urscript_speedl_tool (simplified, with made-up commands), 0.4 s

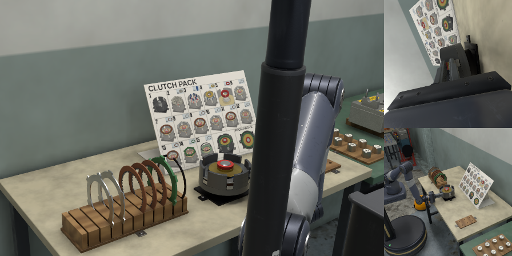R 215 671 1295, -50 2 87, 2 100 -1, 10. Base. Camera 749, 2 38 93, 100 -5 0

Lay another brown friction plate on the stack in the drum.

speedl(in_tool([0.003, -0.076, -0.035, -0.13, -0.18, -0.32]), a=5)
rq_move(232)
set_base([0.000, 0.000, 0.000])
